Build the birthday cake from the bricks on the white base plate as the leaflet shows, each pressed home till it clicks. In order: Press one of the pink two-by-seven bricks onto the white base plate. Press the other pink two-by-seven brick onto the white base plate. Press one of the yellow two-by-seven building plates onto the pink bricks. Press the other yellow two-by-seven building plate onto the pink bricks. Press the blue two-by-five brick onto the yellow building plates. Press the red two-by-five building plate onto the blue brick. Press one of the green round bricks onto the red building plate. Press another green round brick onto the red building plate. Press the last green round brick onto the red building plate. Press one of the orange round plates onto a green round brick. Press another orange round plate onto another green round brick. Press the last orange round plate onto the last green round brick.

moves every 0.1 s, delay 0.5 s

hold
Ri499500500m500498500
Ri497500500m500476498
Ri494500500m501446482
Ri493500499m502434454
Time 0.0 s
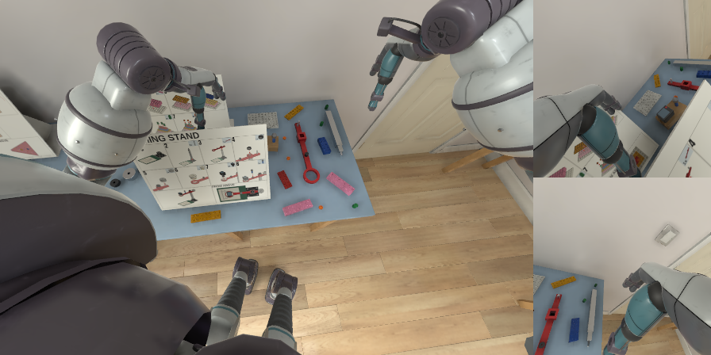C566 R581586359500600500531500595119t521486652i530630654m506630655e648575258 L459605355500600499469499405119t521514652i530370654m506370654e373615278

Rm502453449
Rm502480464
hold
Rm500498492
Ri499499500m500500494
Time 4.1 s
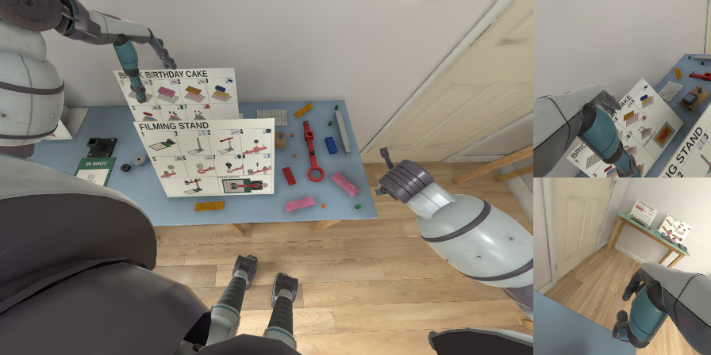C566 R616651302500600509600500505011t524536633i526581635m508554593e652593200 L427582361500600499469499405119t521514652i530370654m506370654e354594276

B472459571
B472459571
B472460571
B473462568
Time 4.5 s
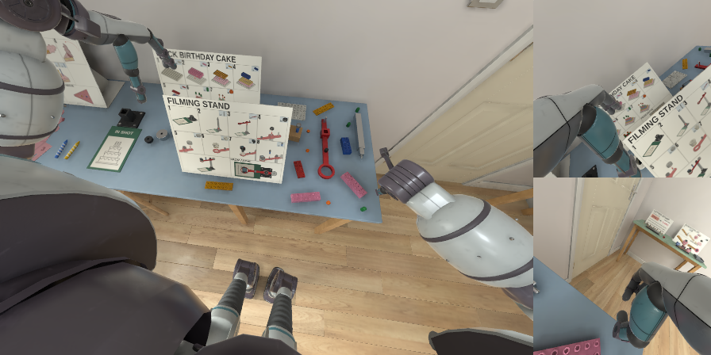C566 R616651302500600509600500505011t524536633i526581635m508554593e653594201 L427582361500600499469499405119t521514652i530370654m506370654e354594272

B474465564
B476468558
B479471552
B482475545
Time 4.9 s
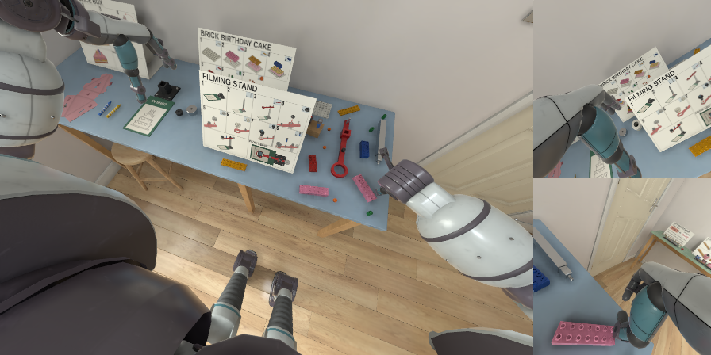C566 R616651303500600509600500505011t524536633i526581635m508554593e651594200 L427582361500600500469500405119t521514652i530370654m506370654e354595278

R500501501 B485479537
B488484528
B491490519
B496495509
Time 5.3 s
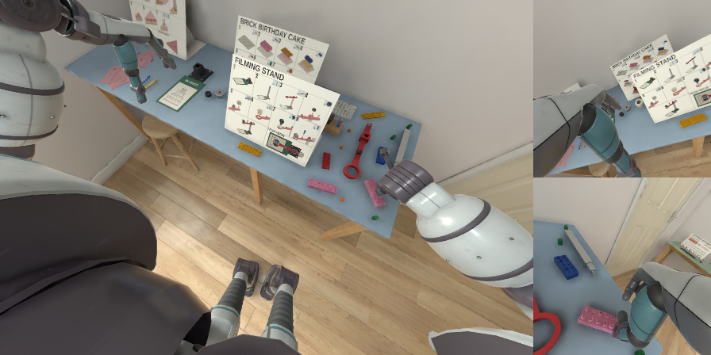C566 R616651303500600509600500505011t524536633i526581635m508554593e653594202 L427582361500600500469500405119t521514652i530370654m506370654e354595273

hold
hold
hold
hold
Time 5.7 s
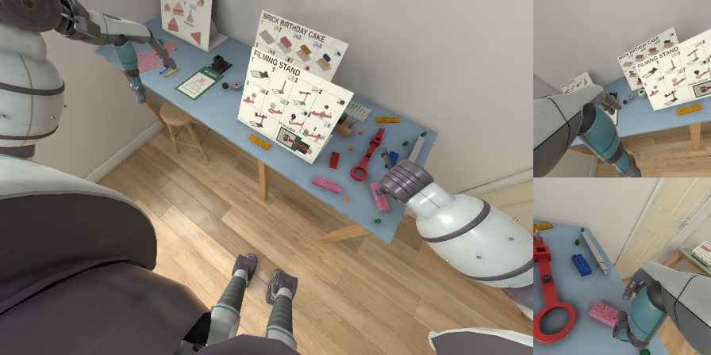C566 R615651303500600509600500505011t524536633i526581635m508554593e652594202 L427582361500600500469500405119t521514652i530370654m506370654e353595273

hold
R499505497
R498511495500499500500
R498514496
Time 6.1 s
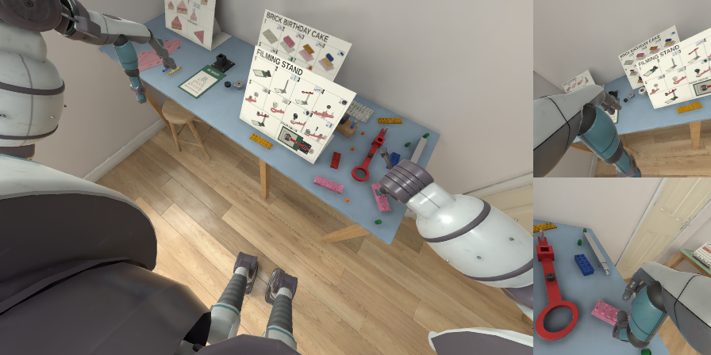C566 R615651302500600509600500505011t524536633i526581635m508554593e653593201 L427582361500600499469499405119t521514652i530370654m506370654e353594272

R499512498
R500511500
R501511500
R500511500
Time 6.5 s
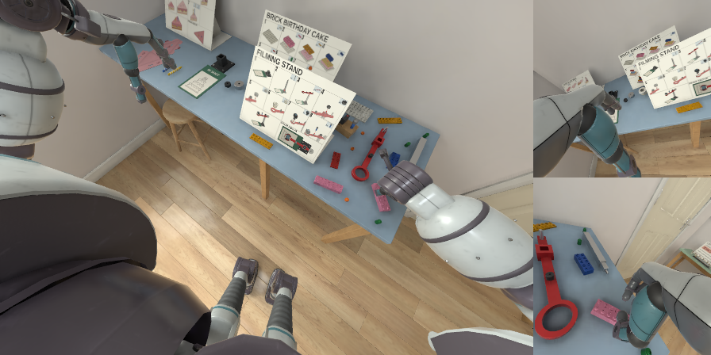C566 R615652302500600509600500505011t524536633i526581635m508554593e653594201 L427582361500600499469499405119t521514652i530370654m506370654e353594273

R500511500
R500509500
R500507500
hold
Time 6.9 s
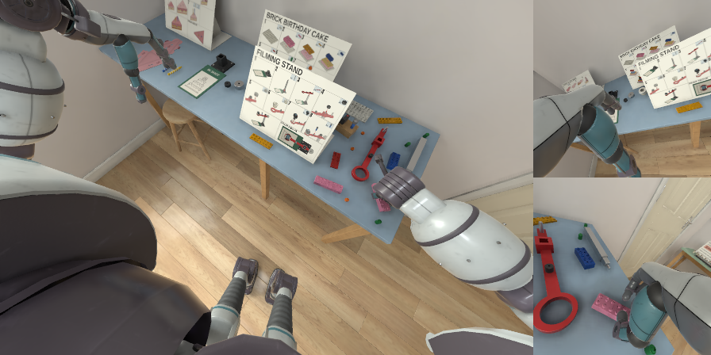C566 R615658301499600509600500506011t524536633i526581635m508554593e651595199 L427582361500600499469499405119t521514652i530370654m506370654e353594272

hold
hold
R500501500
R500502500
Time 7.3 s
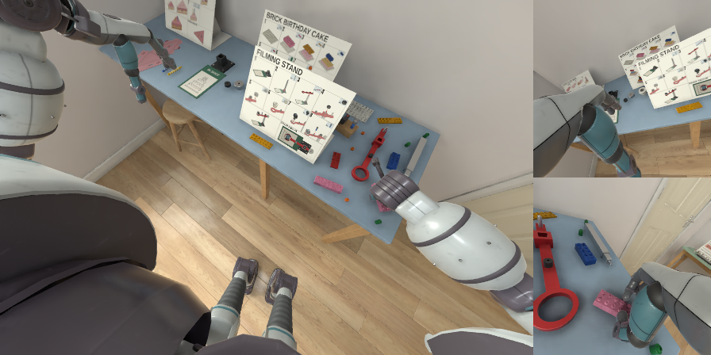C566 R615662301499600509600500506011t524536633i526581635m508554593e650597199 L427582361500600499469499405119t521514652i530370654m506370654e353594272

hold
Ri499500501
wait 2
R500500500
R500499500i500500502
R500499500
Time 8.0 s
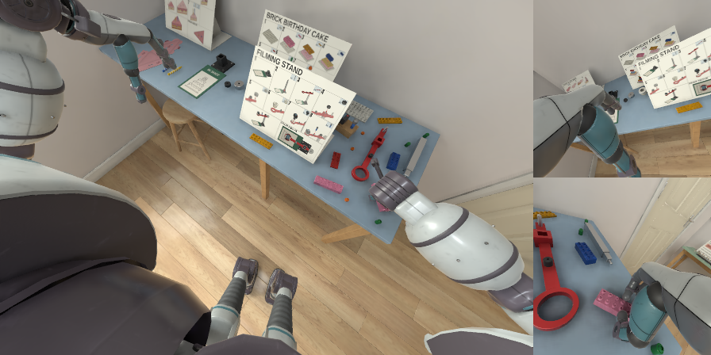C566 R615662301500600510600500506011t524536633i526580635m508554593e650597199 L427582361500600499469499405119t521514652i530370654m506370654e353594272

R501499500
R501500500i499501500
hold
hold
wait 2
